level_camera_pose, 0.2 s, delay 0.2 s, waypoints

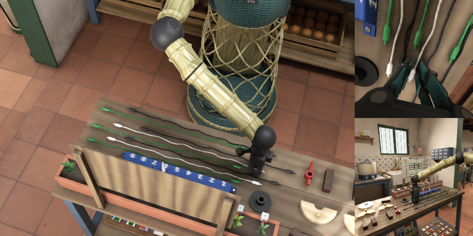R 297 1485 685, 4 100 -2, 32 0 95, 20. Base. Camera 2308, 0 85 52, 100 0 0
R574871421504600498532500595020 B500500500

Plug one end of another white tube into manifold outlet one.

R574873421504600498532500595020
